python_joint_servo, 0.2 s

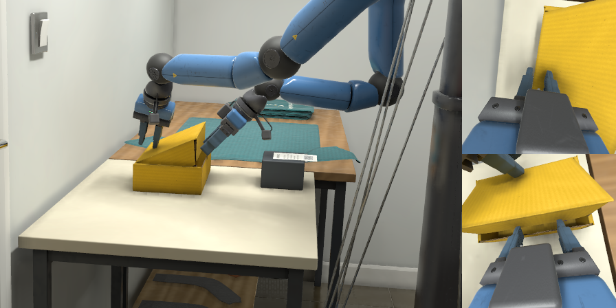R joints -16 -13 110 -11 -56 17, 491 -133 94, 67 3 -74, 3 -100 0, 71. L joints -23 38 50 18 -67 -72, 643 -98 105, 20 -40 -89, -98 -2 -21, 26. Torso joints 758. Base. Camera 262 1841 510, 8 -97 -21, -99 -9 4
right.servo_j([-0.283, -0.231, 1.913, -0.198, -0.970, 0.302])
right.gripper.move(0.071)
left.servo_j([-0.409, 0.655, 0.868, 0.314, -1.174, -1.253])
left.gripper.move(0.026)
torso.move(0.758)
base.move(0.000, 0.000, 0.000)

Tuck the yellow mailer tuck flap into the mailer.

right.servo_j([-0.281, -0.213, 1.894, -0.188, -1.004, 0.292])
left.servo_j([-0.410, 0.657, 0.838, 0.319, -1.156, -1.259])
left.gripper.move(0.028)
